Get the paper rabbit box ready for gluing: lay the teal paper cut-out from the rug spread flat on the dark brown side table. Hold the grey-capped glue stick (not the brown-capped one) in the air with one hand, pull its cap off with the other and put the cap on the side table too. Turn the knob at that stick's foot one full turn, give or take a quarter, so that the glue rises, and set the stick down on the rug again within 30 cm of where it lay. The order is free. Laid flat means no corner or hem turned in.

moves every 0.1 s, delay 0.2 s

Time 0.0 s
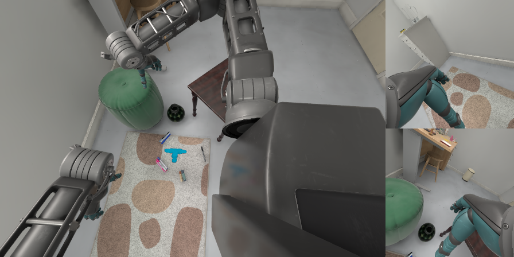C569 R450616361492600496524506597096t515488623i521606624m504606625r487607622e528549376 L426623241498600508552494585096t515512623i521394624m504394625r487393622e448542175 E414569

hold
B500500503
B501500509
B502500519
B502500529
B503500538
B504500547
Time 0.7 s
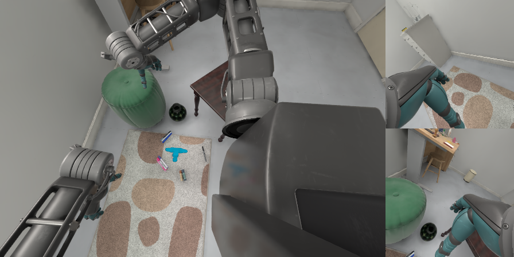C569 R451616361492600496524506597096t515488623i521606624m504606625r487607622e530549376 L426623241498600508552494585096t515512623i521394624m504394625r487393622e448542176 E414569

B504500555
B505499562
B505499568
B506499573
B506498577
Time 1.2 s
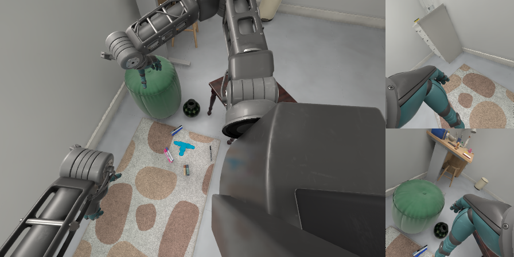C569 R451616361493600496524506597096t515488623i521606624m504606625r487607622e532549376 L426623241498600508552494585096t515512623i521394624m504394625r487393622e447542177 E414569

B507498580
B507498583
B507497584
B506496583
B506496581
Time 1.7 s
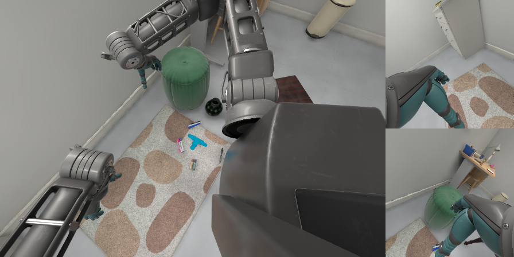C569 R450616361493600496524505597096t515488623i521606624m504606625r487607622e528549376 L426623241498600508552494585096t515512623i521394624m504394625r487393622e448542175 E414569

B506496579
B505496576
B504496571
B504497565
B503497558
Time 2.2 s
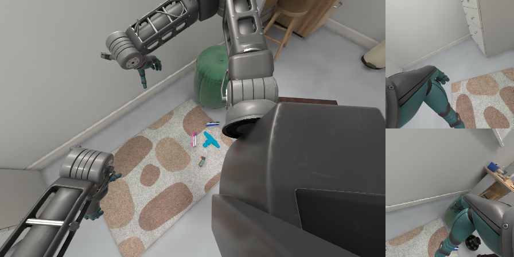C569 R450616361493600496525505597096t515488623i521606624m504606625r487607622e532549376 L425623241498600508552494585096t515512623i521394624m504394625r487393622e447542177 E414569

B502497550
B502497542
B502498533
B501498524
B500499514
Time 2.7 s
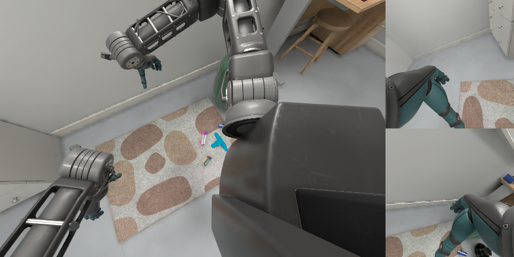C569 R451616361493600496524505597096t515488623i521606624m504606625r487607622e530549376 L426623241498600508552494585096t515512623i521394624m504394625r487393622e448542176 E414569

hold
hold
hold
hold
hold
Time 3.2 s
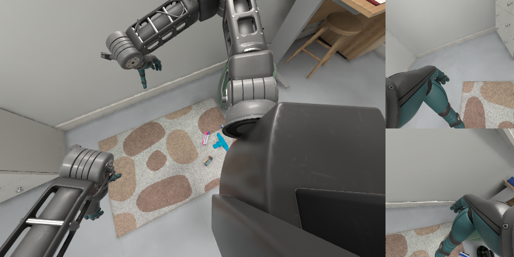C569 R451616361492600496524506597096t515488623i521606624m504606625r487607622e528549376 L426623241498600508552494585096t515512623i521394624m504394625r487393622e448542175 E414569

hold
E503500
E519500
E547500
E581500
E612500
E636500
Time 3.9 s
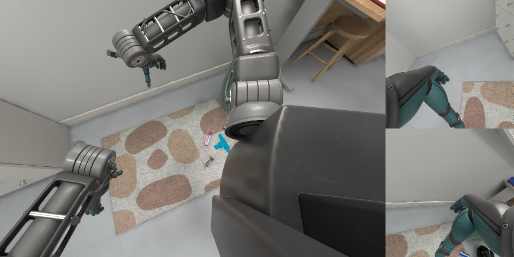C569 R459616364492600497531506595096t515488623i521606624m504606625r487607622e538549374 L426623246499600508557494582096t515512623i521394624m504394625r487393622e444542179 E418569

E649500
E651500
E642500
E622500
E593500
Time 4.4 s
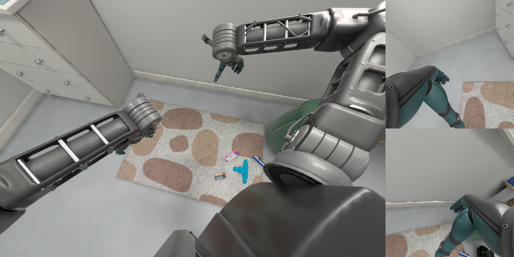C569 R549616362492600502584506554096t515488623i521606624m504606625r487607622e616549320 L448623291504600507596494527096t515512623i521394624m504394625r487393622e420542227 E457569

E557500
hold
hold
hold
hold
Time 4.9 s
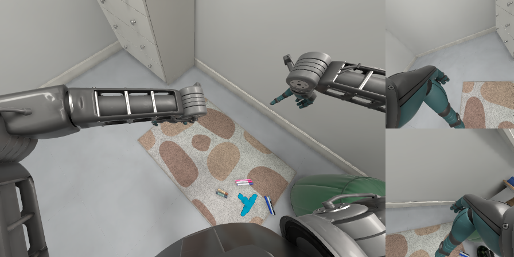C569 R599616327494600506599506511096t515488623i521606624m504606625r487607622e641549259 L478623308506600505598494481096t515512623i521394624m504394625r487393622e424542264 E484569

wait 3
Lr500501500
Li501500500m501500500r500518501
Li502500500r501548490
Li502500500m502500500r502561461
Lr502542450
Lr502515459
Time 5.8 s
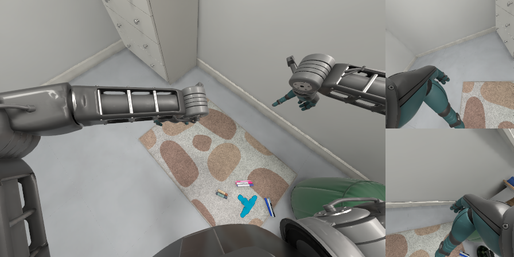C569 R601616325494600506599506509096t515488623i521606624m504606625r487607622e641549256 L479623309507600504598494479096t515512623i522395624m505394625r488406623e425542266 E485569

hold
hold
Lr500500498
Rr500499500
Ri501500500m501500500r500482501
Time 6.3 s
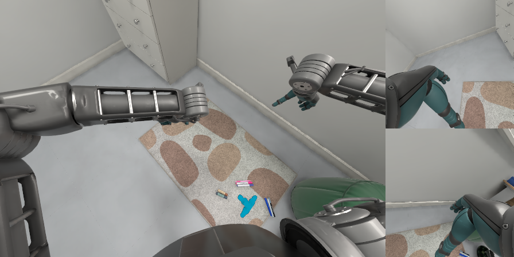C569 R601616325494600506599506509096t515488623i521606624m504606625r487607622e641549256 L479623309507600504598494479096t515512623i523394624m506394625r490460566e425542266 E485569

Ri502500500r501452490
Ri502500500m502500500r502439461
Rr502459450
Rr502485463
Rr501498482
Rr500500493
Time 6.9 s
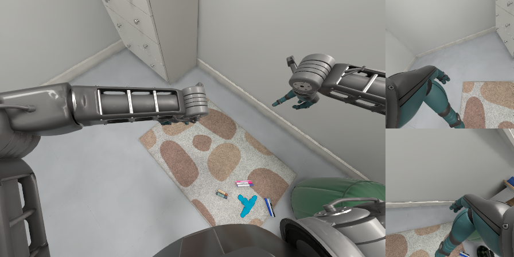C569 R601616325494600506599506509096t515488623i523605624m506606625r489542585e641549256 L479623309507600504598494479096t515512623i523394624m506394625r490460566e425542266 E485569

Rr500500496
Re501506500
Re503514500
Re503516500
R500502499499499500500t500511501i500485501m500488500 L500500500500499499500t500489501i500515501m500512500
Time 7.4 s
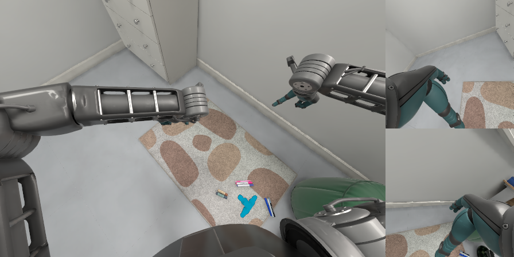C569 R601616325494600506599506509096t515488623i523606624m506606625r490540567e641550256 L479623309507600504598494479096t515512623i523394624m506394625r490460566e425542266 E485569

R500506498497497501500e502511499 L499501499499497498500
R499512495494493502500t500513501i500488500m500488500e504514496 L499502499497493495500t500487501i501512500m500512500
R499520492491488503500t500512500i501489500m500488500 L498504498496488492500t500488500i501511500m500512500
R499529489487482504500t500512500i501488500m500488500 L497505497495482488500t500488500i500512500m500512500
R498537485483477505500t500511500i500489500m500488500 L496506495493477484500t500489500i500511500m500512500
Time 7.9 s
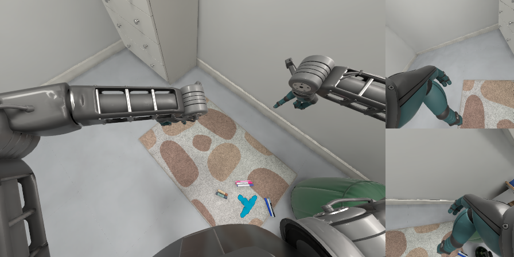C569 R601618323492600501599508513078t515500624i523590625m506594625r490540566e643557255 L479624308510599503598491484078t515500624i523410625m506406625r490460566e423543266 E485569

R497544481481474506500t500510500i500495500m500495500e504530492 L494508495491472480500t500490500i500505500m500505500
R496547479480472507500t500503500i500497500m500495500e502521492 L494509494489467478500t500497500i500503500m500505500
R496548477480470507500t500503500i500499500m500496500 L493509494488464477500t500497500i500501500m500504500
R496547477481469508500t500503500i500497500r500500499e500518495 L494508494487463478500t500497500i500503500
R496547475482469508500t501515498i499492499m500493498r500500497e500529491 L493506496486462479500t501485498i499508499m500507498r500500498
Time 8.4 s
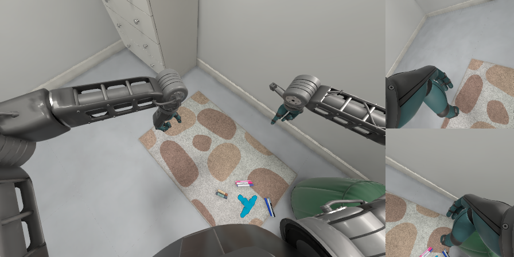C569 R600636315489595471587523544049t515515625i524577626m506580625r490540566e645571251 L478627306535594500591466524048t515485625i524423626m506420625r490460566e411552263 E485569

R494547474484468509500t500501500i500501500m501500500r500500499e498531491 L493505496484462480500t500499500i500499500m501500500r499500500
R493546473485468510500i500503500m500502500r500500501e498525491 L492503497483462481500i500497500m500498500r500500501
R493546472485468510500m500503501e497524493 L492502499482462482500m500497501r500500501
R493545472486467510500 L491501501481463482500
R492544471488467510500 L490499502480463483500
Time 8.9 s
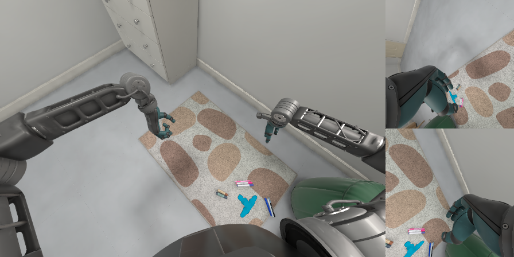C569 R598663299506577437542556572040t515520624i524575625m507576625r490540565e644583248 L475630304565574517527456585040t515480624i524425625m507425625r490460566e394565253 E485569

R491543470489467510500 L489498503479463483500
R491543469489467511500 L487498504478464483500
R490542469490466512500 L486497505477465483500e482511472
R490541469491466512500 L486496506476466483500e483510470
R489540470492466512500 L485496508476466483500e485511470
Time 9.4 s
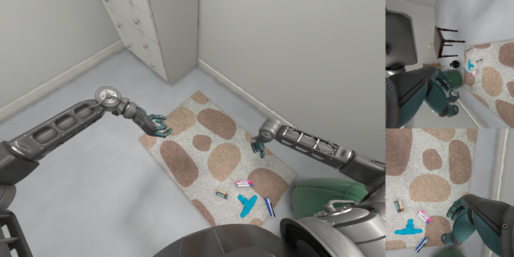C569 R594686283534565432486575565044t515518625i524576625m506577625r490540566e641596244 L470629306567563539455494589044t515482625i524424625m506424625r490460566e382576238 E485569

R488540469492466512500 L483495508475467482500
R487539468493467513500 L481494509475468481500
R486538468494467514500 L481494509474468480500
R486536469495466514500 L481495510474469479500
R485535469496466514500 L480495510474470478500
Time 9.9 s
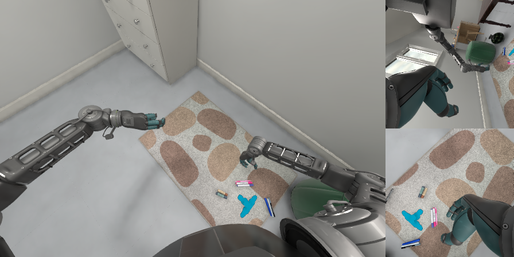C569 R589708268557566451439574529044t515518625i524576625m506576625r490540566e636608240 L461627311559563550419546538044t515482625i524424625m506424625r490460566e374581223 E485569

R484534469496466514500 L480495510474472477500
R483534469497466515500 L480495510474473475500
R482533469498467515500 L480495510474473474500
R482531469498467516500 L480496509474474473500
R483527472499470514500 L484497507477477475500
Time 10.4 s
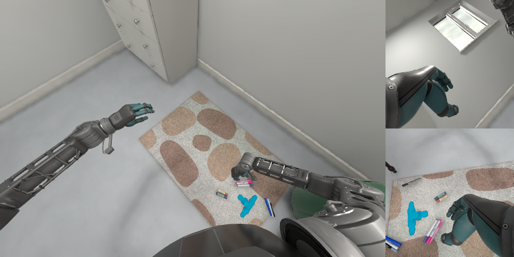C569 R580727252560578483420556477044t515518625i524576625m506576625r490540566e630618236 L450624316558564550445576467044t515482625i524424625m506424625r490460566e371585209 E485569

R487521478500476512500 L488498505482482479500
R489516483500481510500 L491498504485486483500
R490515485500483509500 L493498505486488484500
R490514485500483509500 L494499504487489484500
R490513485500484508500 L494500502487489484500
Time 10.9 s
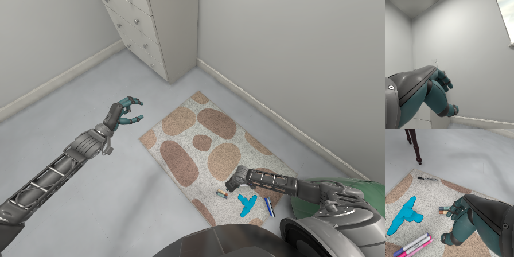C569 R572741240542590507431537438044t515518625i524576625m506576625r490540566e625624234 L442623319564558550497567426044t515482625i524424625m506424625r490460566e372593199 E485569

R490513485501484508500 L494500501487489484500
R490513484501484508500 L493500501486488483500
R489513484501483509500 L493500502481485478500e536549487
R489514485501483509500 L493501501476482472500e542549491
R491511489500487507500 L495503498473481469500e541542496
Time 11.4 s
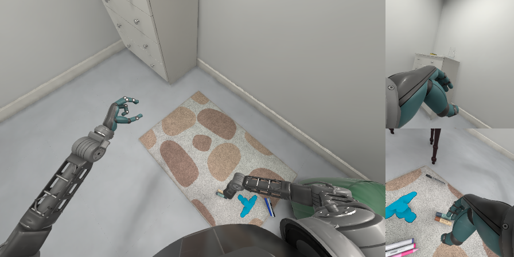C569 R565748232524595518448529420044t515518625i524576625m506576625r490540566e621628233 L439623320571550550531542414044t515482625i524424625m506424625r490460566e381613191 E485569

R495506493500492505500 L498505495472482469500
R498503497 L501505492471483469500
R499501499 L504505490470484470500
L506505486469486471500
L508504482468487472500
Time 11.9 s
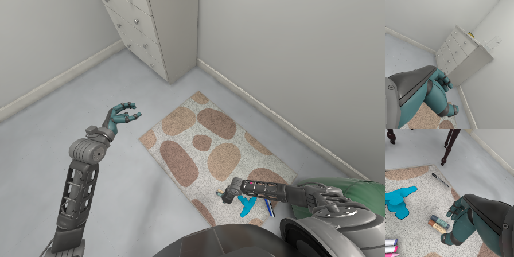C569 R561753227509597522462524411044t515518625i524576625m506576625r490540566e618630233 L437624319576536554562481424044t515482625i524424625m506424625r490460566e401632190 E485569

L509504480470489475500
L509503481473492479500
L508503484477494484500
L506502487482496487500
L504501491488497491500
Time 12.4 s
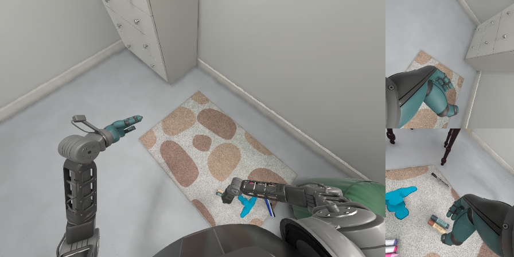C569 R561753227509597522462524411044t515518625i524576625m506576625r490540566e618630232 L442626309578526557548417472044t515482625i524424625m506424625r490460566e408637196 E485569

L503501495492498495500
hold
hold
L500500500
hold
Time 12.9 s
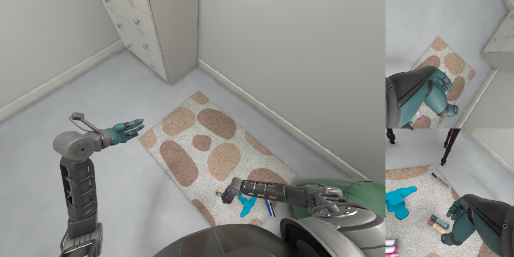C569 R561753227509597522462524411044t515518625i524576625m506576625r490540566e618630232 L444626305579526556536407493044t515482625i524424625m506424625r490460566e409637199 E485569

R500501500
R500507500500499500500
R499515501
R497526502500499500500
R496535503
R496538503500499500500
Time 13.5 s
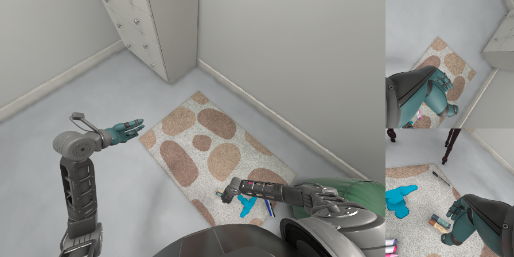C569 R561757227509597522463524410044t515518625i524576625m506576625r490540566e616632232 L444626305579526556536407493044t515482625i524424625m506424625r490460566e409637199 E485569

R497536502500498500500
R498528502
R500520501
R501514500
R501511499
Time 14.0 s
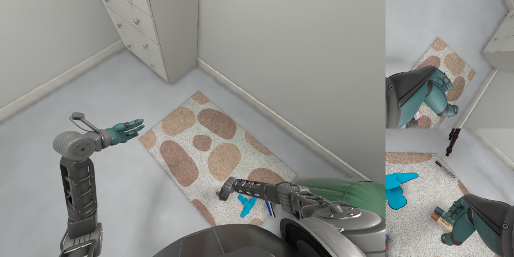C569 R559775228509597522465524409044t515518625i524576625m506576625r490540566e599641233 L444626305579526556536407493044t515482625i524424625m506424625r490460566e409637199 E485569

R499506496
R496502492
R495501488
R494502485i500503501m500503501
R493502484m500504501
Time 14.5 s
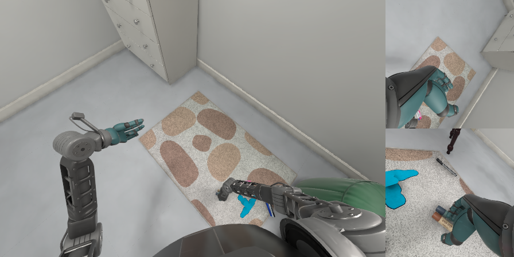C569 R558778227509597522465524409041t515518625i523573625m506574625r490540566e593643231 L444626305579526556536407492044t515482625i524424625m506424625r490460566e408637199 E485569

R493501483t500506500i501499501m500498501
R494498486m500497501
R496495489500500500500t500506500i500497501m500496501
R497495492497500501500t500506499i500497499m500498499
R499498494494500502500t501517496i499491498m500492497r500500498
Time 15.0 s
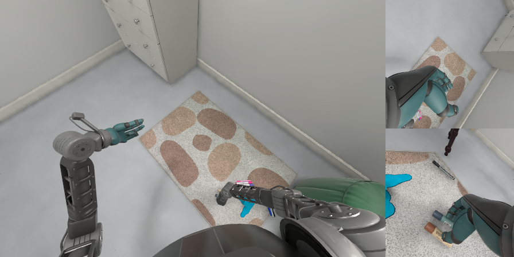C569 R556778220509597522465524409034t515522625i524571625m506571625r490540566e594643229 L444626305579526556536407493044t515482625i524424625m506424625r490460566e409637199 E485569

R498501496494500503500t500501500i500499500m500499500r499500500
R498502496495500503500i500502501r500500501
R498502497r500500501
R499501499498500500500
hold
